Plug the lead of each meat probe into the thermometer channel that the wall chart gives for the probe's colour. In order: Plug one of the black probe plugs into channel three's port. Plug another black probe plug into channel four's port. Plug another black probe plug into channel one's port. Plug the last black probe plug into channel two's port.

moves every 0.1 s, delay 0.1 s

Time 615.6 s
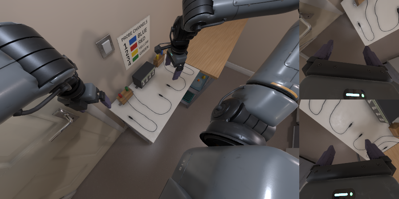C564 R532607345498600501470498595094e604521325 L450598288501600501599499517094e449511211

hold
B499498500
B497492500
B494485500
B491477500
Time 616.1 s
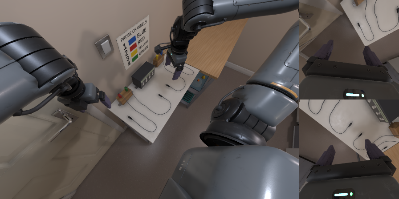C564 R532607345498600501470498595094e604521325 L449597288501600501599499517094e448511211

B488470500
B486464501
B484458501
B481452500
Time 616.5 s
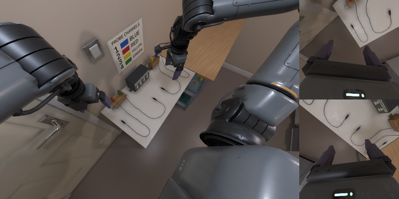C564 R532607345498600501470498595094e602521324 L450598288501600501599499517094e447511210

B479447500
B478444500
B477441501
B476439501
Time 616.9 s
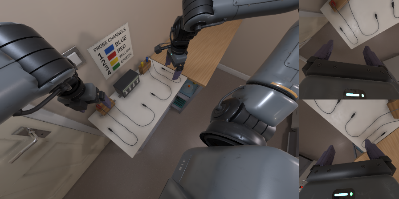C564 R532607345498600501470498595094e601521323 L450597288501600501599499517094e446511209

B475437501
B475436500
B475436500
B476437500
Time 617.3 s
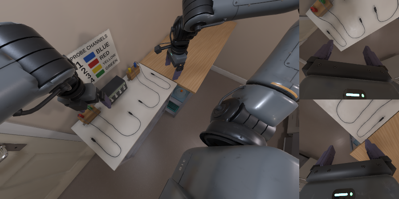C564 R532607345498600501470498595094e601521323 L450598288501600501599499517094e446511209

B476439501
B477443501
B479446501
B481451500
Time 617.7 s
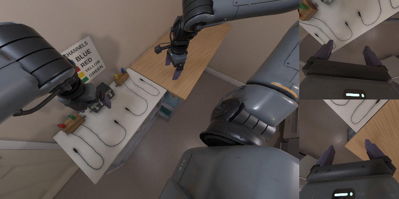C564 R532607345498600501470498595094e604521325 L450598288501600501599499517094e449511211

B483456500
B485461500
B487468500
B490475500
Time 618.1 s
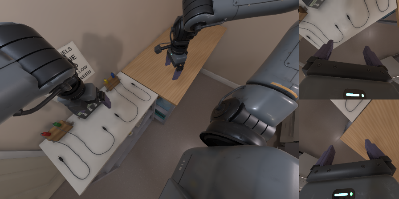C564 R532607345498600501470498595094e603521324 L450598288501600501599499517094e447511210

B493482501
B496489501
hold
hold
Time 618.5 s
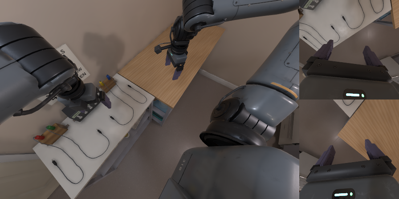C564 R532607345498600501470498595094e604521325 L450598288501600501599499517094e449511211

R498502501500500501460 L498501498500500500460
R493510506500502505460 L493507494502497502460
R486520512501504511460 L485513488504495505460
R479527514501506515500 L479517482505493507500
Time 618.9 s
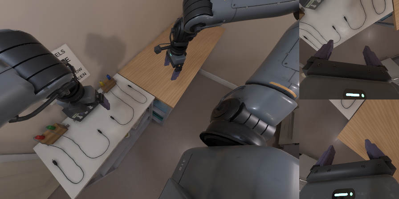C564 R530611347492600501472497596094e605524327 L447600286498600503598501520086e447511210

R475530515501507516500 L477519480506492507460
R471531513501508516460 L477520480506492507473
R467531511501509517473 L476520480506492507500
R464530507500509516500 L476520480507492507500
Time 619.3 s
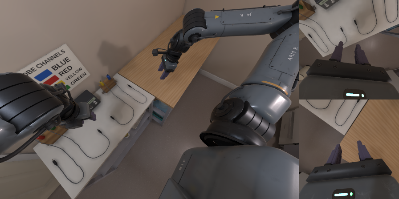C564 R518624353469595504485491598043e610540333 L437608278487598511594509532038e439513200

R462530504500509516500 L476520480507492507500e487504481
R459530500500510516500 L476519480507492507500
R457529497499511515500 L477519480507492507500
R455528493498511514500 L476520479508493506500
